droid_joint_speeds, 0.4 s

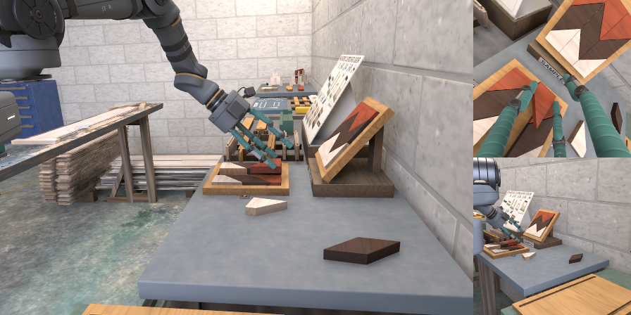R joints -3 -48 70 76 -90 51 -144, 699 287 82, 69 -21 -69, 62 -33 72, 65. Torso joints 860. Base. Camera 385 -559 338, 22 93 -28, 97 -25 -4

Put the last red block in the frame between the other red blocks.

[-0.05, 0.04, 0.05, -0.09, 0.01, 0.01, -0.01, 0.52, 0.000, 0.000, 0.000, 0.000]
